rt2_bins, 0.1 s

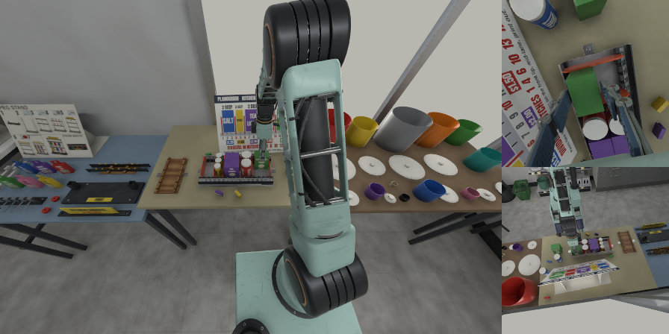R 530 43 911, -1 0 -100, -100 6 1, 54. Base. Camera -4 130 1477, 62 -4 -78, -7 -100 0

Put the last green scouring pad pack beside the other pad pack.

0 128 128 137 128 128 128 156 128 128 128
